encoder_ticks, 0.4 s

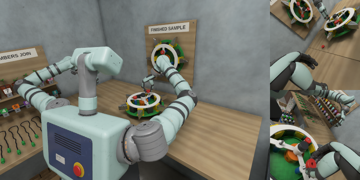R joints 99 36 -41 70 143 -114 -10, 575 -18 974, 0 0 -100, -28 96 0, 18, tips 12 22 104, 20 53 106, 5 52 105. L joints 114 117 -78 113 142 -78 10, 468 367 1019, -1 -1 -100, -82 57 0, 49, tips 13 -9 104, 20 -70 105, 5 -70 105. Torso joints 119. Base. Camera -178 -394 1363, 77 49 -41, 49 -87 -11
3177,2459,1576,2840,3678,750,1931,18,12,22,104,20,53,106,5,52,105,3349,3374,1165,3333,3669,1156,2167,49,13,-9,104,20,-70,105,5,-70,105,119,0,0,2048

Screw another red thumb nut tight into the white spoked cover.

3176,2455,1572,2835,3679,744,1927,3,14,35,101,19,46,103,5,46,103,3349,3374,1165,3333,3669,1156,2167,48,13,-9,105,20,-70,105,5,-70,105,119,0,0,2048
